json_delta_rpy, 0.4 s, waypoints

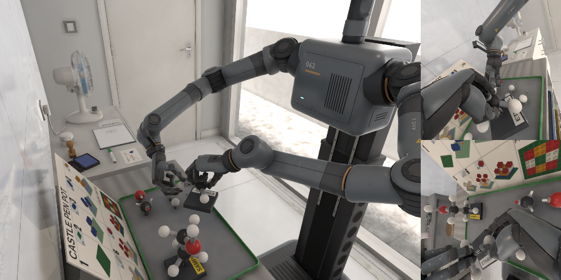R 567 -129 939, -54 82 -19, 60 23 -76, 19, tips 17 29 123, 25 65 124, 6 65 124, -14 43 56. L 512 -73 967, 12 -26 -96, -68 68 -27, 31, tips 16 -22 124, 26 -69 124, 6 -71 125, -14 -43 56. Base. Camera 838 536 1481, -44 -76 -47, -87 49 2

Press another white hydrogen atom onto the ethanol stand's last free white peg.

{"right": {"position": {"x": -0.3, "y": 0.1, "z": -0.3}, "grip": 0.04, "thumb": {"thumb_x": 3.3, "thumb_y": 26.1, "thumb_z": -10.0}, "index": {"index_x": -1.0, "index_y": -15.0, "index_z": -5.0}, "middle": {"middle_x": 0.0, "middle_y": -13.1, "middle_z": -5.9}, "ring": {"ring_x": 0.2, "ring_y": 0.1, "ring_z": 0.0}}, "left": {"position": {"x": -1.3, "y": -0.1, "z": 1.1}, "rotation": {"roll": 0.0, "pitch": 0.0, "yaw": 0.3}, "grip": 0.16, "thumb": {"thumb_x": 3.0, "thumb_y": -27.9, "thumb_z": -9.0}, "index": {"index_x": -1.0, "index_y": 11.2, "index_z": -2.8}, "middle": {"middle_x": 0.0, "middle_y": 13.6, "middle_z": -5.0}, "ring": {"ring_x": 0.2, "ring_y": 0.5, "ring_z": 0.1}}, "base": {"forward": -0.1, "left": 0.0, "turn_left": 0.0}}
